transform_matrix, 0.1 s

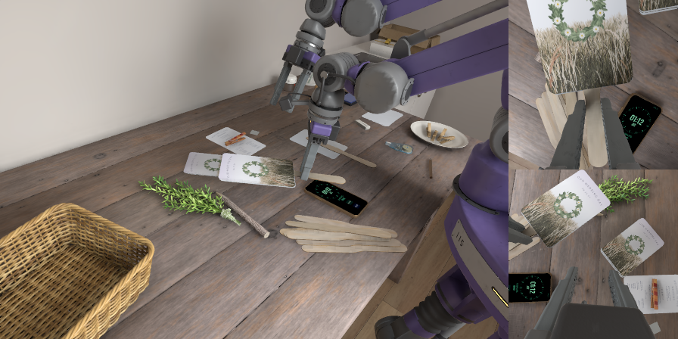R 439 -386 214, 31 28 -91, 68 -73 0, 41. L 390 -229 122, 8 -1 -100, -15 -99 0, 20. Camera 590 439 576, -10 -82 -56, -99 5 10
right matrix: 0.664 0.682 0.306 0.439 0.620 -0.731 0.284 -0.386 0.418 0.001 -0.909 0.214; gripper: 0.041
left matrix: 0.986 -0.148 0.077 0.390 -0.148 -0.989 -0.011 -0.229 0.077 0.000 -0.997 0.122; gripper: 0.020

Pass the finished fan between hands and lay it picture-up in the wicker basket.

right matrix: 0.661 0.682 0.313 0.442 0.618 -0.732 0.289 -0.324 0.426 0.002 -0.905 0.216
left matrix: 0.990 0.121 0.077 0.430 0.121 -0.993 0.010 -0.201 0.077 0.000 -0.997 0.134; gripper: 0.000
